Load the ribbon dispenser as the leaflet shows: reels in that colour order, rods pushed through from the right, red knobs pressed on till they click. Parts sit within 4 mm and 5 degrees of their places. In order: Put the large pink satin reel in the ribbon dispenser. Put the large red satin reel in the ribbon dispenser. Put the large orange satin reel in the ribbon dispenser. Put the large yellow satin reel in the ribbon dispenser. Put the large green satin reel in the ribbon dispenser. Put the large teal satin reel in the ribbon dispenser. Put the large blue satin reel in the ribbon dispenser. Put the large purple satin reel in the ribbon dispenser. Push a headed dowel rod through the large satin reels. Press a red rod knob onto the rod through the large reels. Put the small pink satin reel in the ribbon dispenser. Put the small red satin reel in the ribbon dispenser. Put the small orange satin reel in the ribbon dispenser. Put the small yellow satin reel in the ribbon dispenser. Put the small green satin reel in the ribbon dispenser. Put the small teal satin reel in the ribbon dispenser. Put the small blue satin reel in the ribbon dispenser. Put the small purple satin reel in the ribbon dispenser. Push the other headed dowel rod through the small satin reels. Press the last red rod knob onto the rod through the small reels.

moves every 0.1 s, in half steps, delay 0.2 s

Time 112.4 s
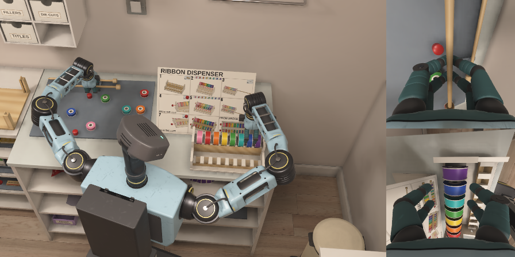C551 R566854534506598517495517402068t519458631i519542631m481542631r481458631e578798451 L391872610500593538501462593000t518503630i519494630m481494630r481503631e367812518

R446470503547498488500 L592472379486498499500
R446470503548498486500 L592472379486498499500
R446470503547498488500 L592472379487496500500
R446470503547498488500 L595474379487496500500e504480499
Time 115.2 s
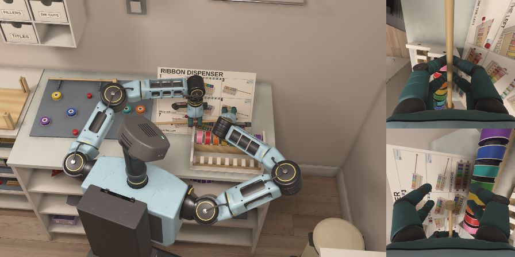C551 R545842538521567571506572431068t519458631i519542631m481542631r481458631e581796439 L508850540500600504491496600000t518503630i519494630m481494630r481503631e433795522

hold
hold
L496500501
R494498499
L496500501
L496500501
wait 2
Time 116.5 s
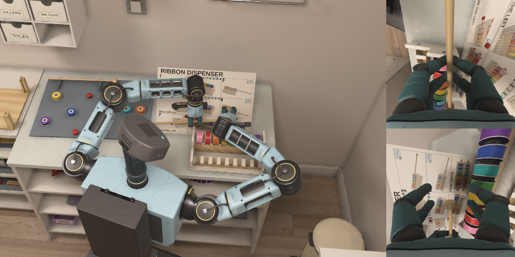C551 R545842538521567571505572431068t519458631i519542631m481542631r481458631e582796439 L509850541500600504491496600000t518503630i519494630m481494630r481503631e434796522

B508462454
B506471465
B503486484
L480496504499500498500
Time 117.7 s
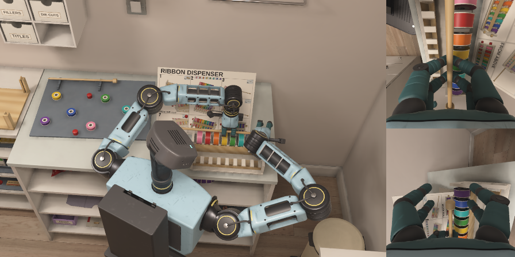C551 R579843520531567567495572431068t519458631i519542631m481542631r481458631e600796418 L543850529500600504506496600000t518503630i519494630m481494630r481503631e466796521

hold
hold
hold
hold
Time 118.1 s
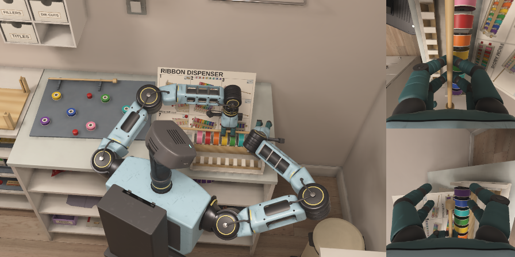C551 R578842521532567567496572431068t519458631i519542631m481542631r481458631e600796418 L542850529500600504506496600000t518503630i519494630m481494630r481503631e466796521

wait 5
R496504501 L506500498
R495508504 L517502496
R493518511 L533506493
R490524516 L546510493
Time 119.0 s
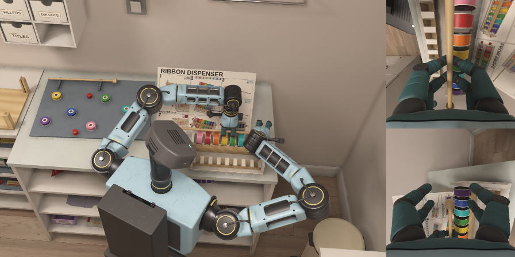C551 R578843521532567567496572431068t519458631i519542631m481542631r481458631e600796418 L543850529500600504506497600000t518503630i519494630m481494630r481503631e466796521

R488528523 L546510493
R487526526 L539508494
R489522522 L523504497
R490514516
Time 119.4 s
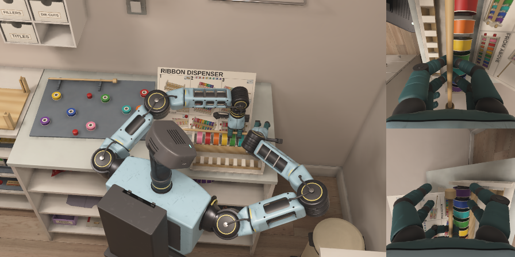C551 R577847523532567567496572430068t519458631i519542631m481542631r481458631e599797422 L550852528499600503506497600000t518503630i519494630m481494630r481503631e473798517

R492508509
hold
hold
R497500500
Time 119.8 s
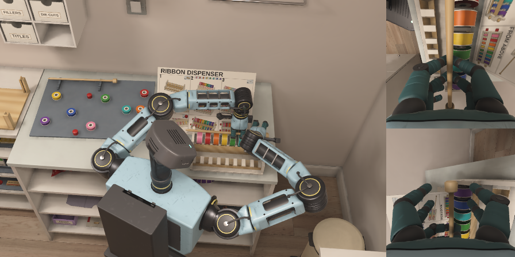C551 R576849526532567567496572431068t519458631i519542631m481542631r481458631e599797425 L552852528500600503506497600000t518503630i519494630m481494630r481503631e476799515

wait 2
Rt500512500i500488500m500488500r500512500
hold
R499500498t500512500i500488500m500488500r500512500
R500500497t500505500i500489500m500489500r500511500
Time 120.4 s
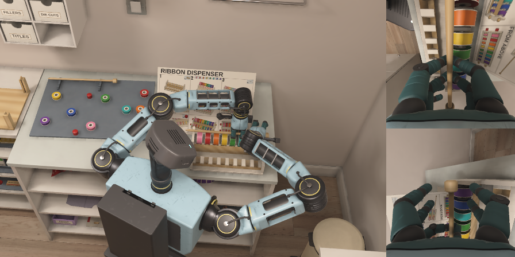C551 R576849526532567567496572431063t519461631i519540631m481540631r481460631e599797426 L552852528500600504506496600000t518503630i519494630m481494630r481503631e476799515

Rt500505500i500495500m500495500r500505500
R500500497500502497500t500505500i500495500m500495500r500505500
Rt500507498i500492498m500492498r500508498
Rt500501500i500498500m500499500r500501500
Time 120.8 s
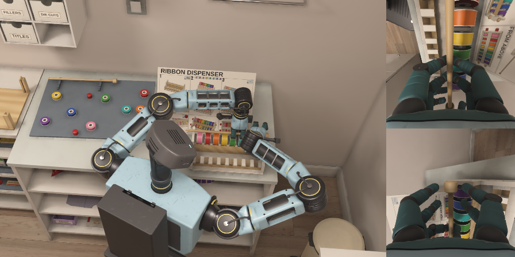C551 R576850526532567567496572431038t519472631i519527631m481527631r481473631e599797426 L552852528500600504506496600000t518503630i519494630m481494630r481503631e476799515

R499498498500500500500t500499500m500499500r500501500
Rt500499501m500502501r500498501
Ri500501500
hold
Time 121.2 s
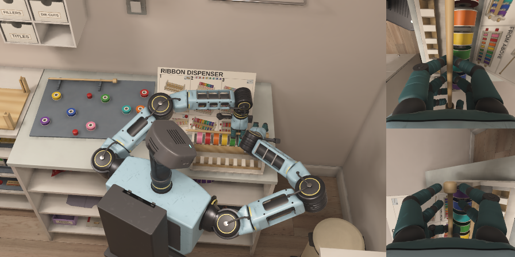C551 R577850526533567567496572431031t519476631i519523631m481523631r481477631e599797426 L552852528500600504506496600000t518503630i519494630m481494630r481503631e476799515

hold
Rt500508500i500491500m500493500r500507500
Rm500493502r500507502
Rt500507500m500493501r500507501
Rt500505499i500495499m500492500r500508500
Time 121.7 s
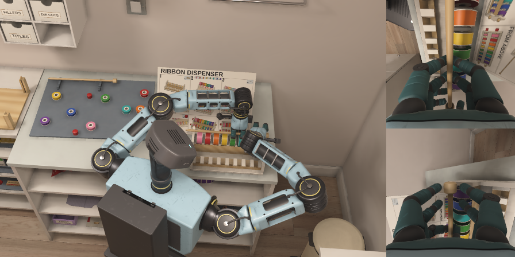C551 R577850526532567567496572431029t519478631i519523631m481523631r481477631e599797425 L552852528500600504506496600000t518503630i519494630m481494630r481503631e476799515

Rt500507499i500492499m500490499r500510499
Rt500509498i500489498
Rt500510497i500486496
Rt500511496i500484495
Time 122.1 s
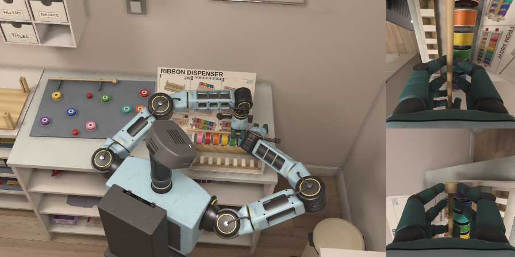C551 R577850526532567567496572431020t519483632i519519632m481514632r481486632e599797425 L552852528500600504506496600000t518503630i519494630m481494630r481503631e476799515

Rt500511495
Li500521488
hold
hold
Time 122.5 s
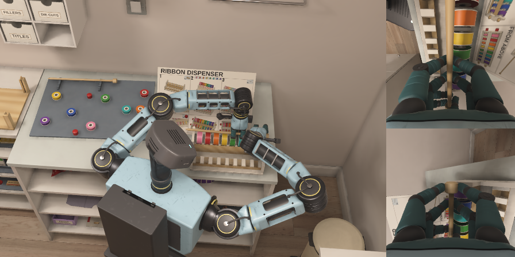C551 R577850526532567567496572431018t519484632i519519633m481509631r481491631e599797426 L552852528500600504506496600000t518503630i519493631m481494630r481503630e476799515

Lr500480488
Lt501496496i500510493m500509493r500491493
Lt501514500i500491499m500490499r500512499
Lt500523501i500477501m500476501r500527501
Lt500523502i500476502m500475502r500528502
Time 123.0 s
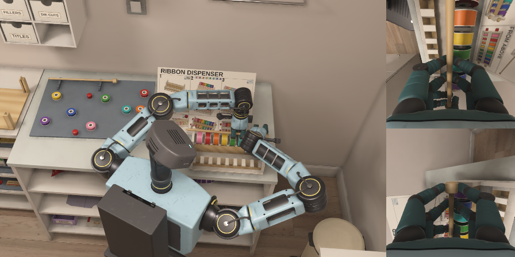C551 R577850526532567567496572431018t519485631i519519633m481509632r481491631e599797426 L552852528500600504506496600000t518504630i519493631m481494630r481503630e476799515

Lt500517500i500482501m500482501r500520501
Lt500508500r500509500
hold
R499498498 Li500499500
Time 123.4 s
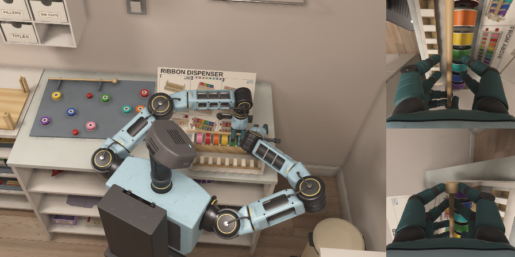C551 R577850526532567567496572431018t519485631i519519633m481509632r481491631e599797426 L552852528500600504506496600035t518526631i519474631m481474631r481526631e476799515

R502498499 Lm500501500
R510498497 Lt500499500m500501500r500499500
R529496494499502498500 Li500501500
R554494490 Lm500501500
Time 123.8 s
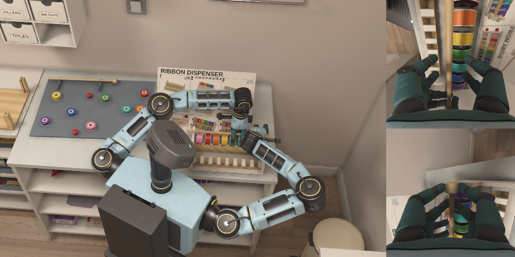C551 R577850526532567567496572431018t519485631i519519633m481509632r481491631e599797425 L552852528500600504506496600046t519531631i519469631m481469631r481531631e476799515

R585490485497504497500e512512454
R610488480497504497500e513516443
R628484476498506494500e510514440
R635484475496506495500
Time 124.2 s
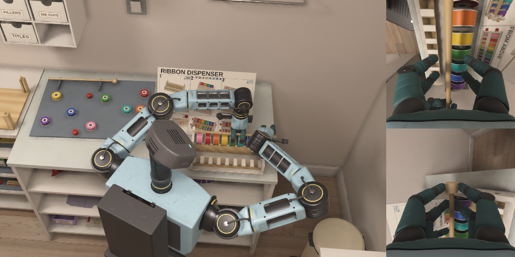C551 R586849524534567566496571430018t519485631i519519633m481510632r481491631e600799421 L552852528500600504506496600044t519530631i519470631m481470631r481531631e476799515

R639484474496506495500
R640484476496506495500
R641486473496508493500
R642484472496508493500
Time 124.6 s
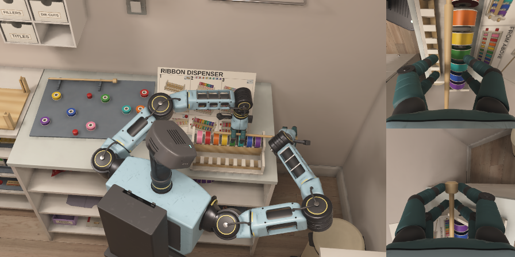C551 R608847521537568564495570429018t519485631i519519633m481510632r481491631e602802412 L552852528500600504506496600044t519530631i519470631m481470631r481530631e476799515

R638482467495510491500e501508486
R636480461491514489500
R630476454487520484500
R625476447485524481500
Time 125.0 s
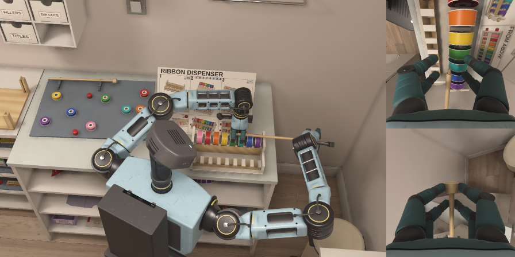C551 R627845517541568561495569427018t519485631i519519633m481510632r481491631e602805407 L552852528500600504506496600044t519530631i519470631m481470631r481530631e476799515

R619486450484524480500
R612500457485522481500
R597516470487518484500
R577524484491514486500
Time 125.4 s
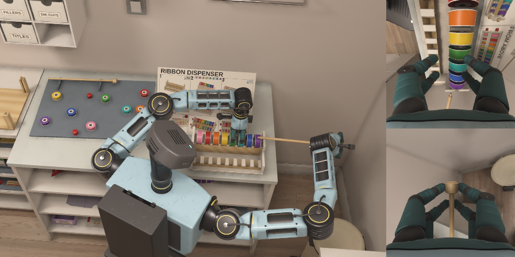C551 R648842510552568552492564423018t519485631i519519633m481510632r481491631e602805407 L552852528500600504506496600044t519530631i519470631m481470631r481530631e476799515

R549524494495510491500
R524518498
R506510501499504496500
hold
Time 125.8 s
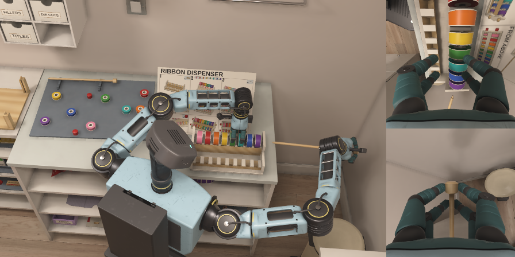C551 R662845506560567543490560421018t519485631i519519633m481510632r481491631e603805410 L552852528500600504506496600044t519530631i519470631m481470631r481530631e476799515

R494502502
hold
hold
hold
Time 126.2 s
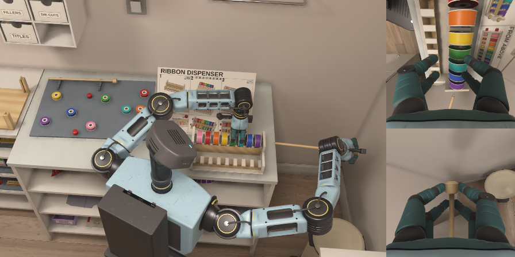C551 R663847507562566542490560420018t519485631i519519633m481510632r481491631e603805411 L552852528500600504506496600044t519530631i519470631m481470631r481530631e476799515

R496496498
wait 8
R486498501
R477500506500498503500
R465502511
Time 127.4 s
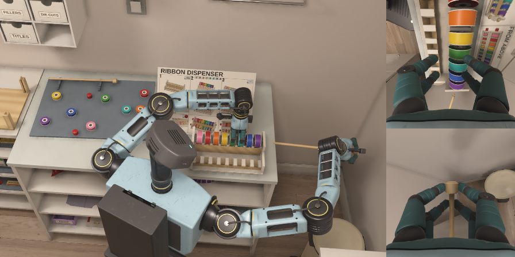C551 R663847507562566542490560420018t519485631i519519633m481510632r481491631e603805411 L552852528500600504506496600044t519530631i519470631m481470631r481530631e476799515

R459504513
R460506512
R463506512
R471504508
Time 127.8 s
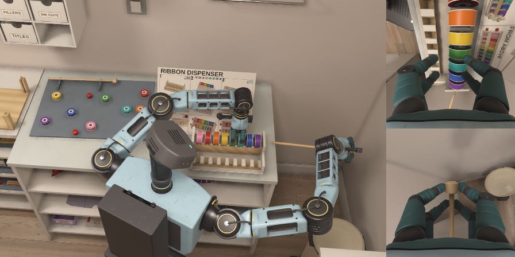C551 R659847508561567542490559420018t519485631i519519633m481510632r481491631e603805411 L552852528500600504506496600044t519530631i519470631m481470631r481530631e476799515

R477504506
R483502504
R487502503
R491500502
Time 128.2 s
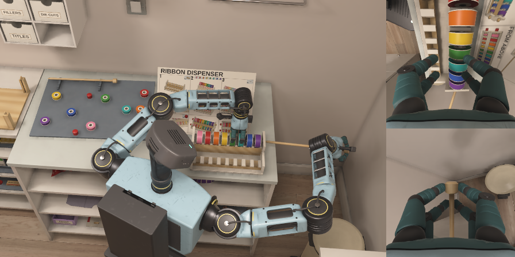C551 R654849510561567542490559420018t519485631i519519633m481510632r481491631e603805412 L552852528500600504506496600044t519530631i519470631m481470631r481530631e476799515

hold
hold
hold
R496498501
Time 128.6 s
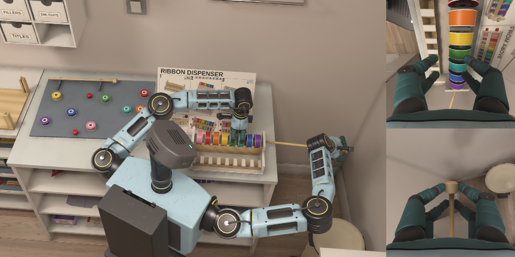C551 R653849510561567542490559420018t519485631i519519633m481510632r481491631e603805412 L552852528500600504506496600044t519530631i519470631m481470631r481530631e476799515

R494500502
R493502504
R493504504
R495508509500496503500
R497514515501494507500
R504526527502488512500
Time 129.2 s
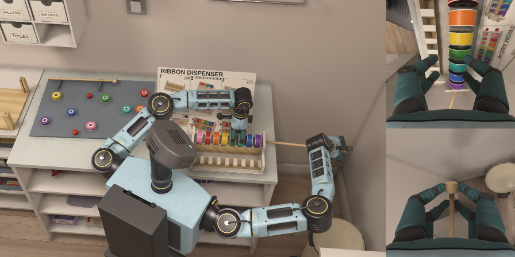C551 R652850511561567542490559420018t519485631i519519633m481510632r481491631e603805413 L552852528500600504506496600044t519530631i519470631m481470631r481530631e476799515

R512538537501484517500
R515546544502480519500
R516548549502478522500
R515548550504478520500
